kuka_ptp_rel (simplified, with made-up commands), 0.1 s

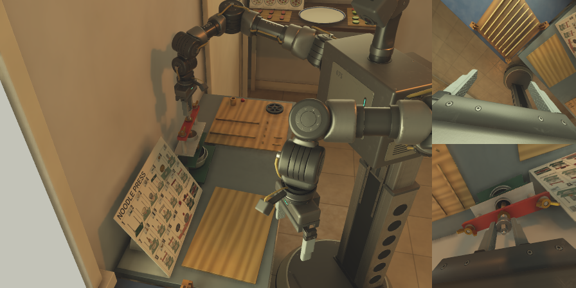R joints 109 50 -117 88 -78 11 163, 545 -449 288, 2 -1 -100, 61 79 0, 31. L joints -39 142 44 95 -78 36 134, 517 392 471, 0 0 -100, 0 -100 0, 110. Torso joints 834. Base. Camera 831 888 1168, -23 -76 -61, -95 31 -4

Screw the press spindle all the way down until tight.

R: PTP_REL {A1 -0.03, A2 0.00, A3 0.01, A4 0.00, A5 0.01, A6 -0.02, A7 0.07}
R: GRIP(41.8)
